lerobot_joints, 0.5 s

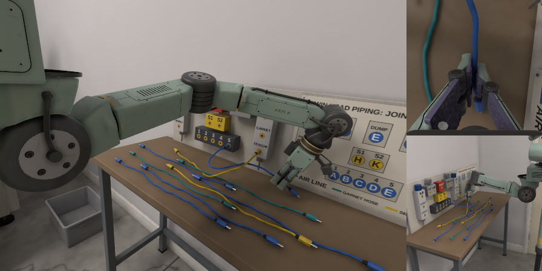R joints -5 103 102 73 -94 -102 -160, 774 -213 45, 4 40 -92, 99 8 8, 4. Torso joints 618. Base. Camera 166 -353 353, 76 58 -29, 63 -77 8
{"j1.pos": -5.4, "j2.pos": 102.7, "j3.pos": 102.2, "j4.pos": 72.7, "j5.pos": -93.6, "j6.pos": -102.5, "j7.pos": -160.0, "grip.pos": 3, "t1.pos": 617.9, "forward.pos": 0.0, "left.pos": 0.0, "turn_left.pos": 0.0}

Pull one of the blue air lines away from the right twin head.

{"j1.pos": -2.7, "j2.pos": 99.0, "j3.pos": 95.0, "j4.pos": 69.4, "j5.pos": -97.4, "j6.pos": -94.6, "j7.pos": -158.5, "grip.pos": 1, "t1.pos": 618.3, "forward.pos": 0.0, "left.pos": 0.0, "turn_left.pos": 0.0}
